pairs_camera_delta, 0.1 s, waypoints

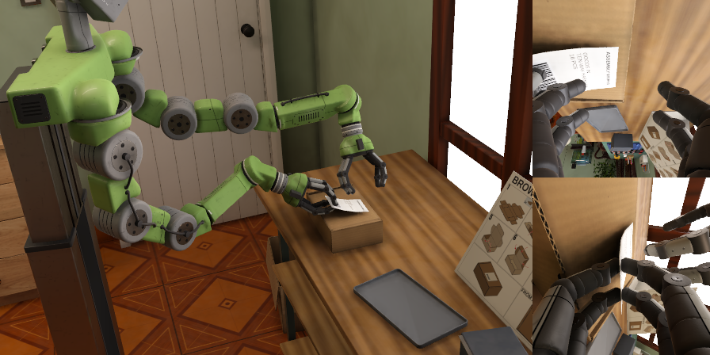R 188 71 1896, 92 34 19, 38 -87 -32, 0, tips 19 -5 145, 18 6 146, -18 6 145, -18 -5 145. L 283 25 1903, 23 97 -2, 96 -22 19, 75, tips 18 46 147, 18 -45 147, -18 -45 147, -18 45 146. Base. Camera 1842, -8 -88 -46

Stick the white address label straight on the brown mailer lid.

R: position x=+1 y=+0 z=+0 rotation rx=+0.2 ry=+0.4 rz=-0.7 thumb thumb_x=+0 thumb_y=+14 thumb_z=-8 index index_x=+0 index_y=-13 index_z=-6 middle middle_x=+0 middle_y=-18 middle_z=-10 ring ring_x=+0 ring_y=+17 ring_z=-9 | L: position x=+0 y=+0 z=+0 rotation rx=-0.1 ry=+0.2 rz=+0.0 grip=+1 thumb thumb_x=+0 thumb_y=+0 thumb_z=+0 index index_x=+0 index_y=+0 index_z=+0 middle middle_x=+0 middle_y=+0 middle_z=+0 ring ring_x=+0 ring_y=+0 ring_z=+0 | base forward=+0 left=+0 turn_left=+0.0
